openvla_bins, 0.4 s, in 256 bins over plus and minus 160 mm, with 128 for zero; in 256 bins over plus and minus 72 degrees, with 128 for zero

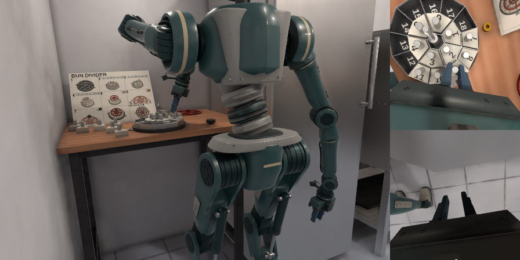R 564 408 1210, -7 90 43, 90 -13 41, 30. L -104 -100 1260, -31 91 27, 18 -23 96, 15. Base. Camera 1131, -4 -97 -22

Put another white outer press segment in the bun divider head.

128 128 128 128 128 128 70 128 138 130 128 129 128 57 128 128 128
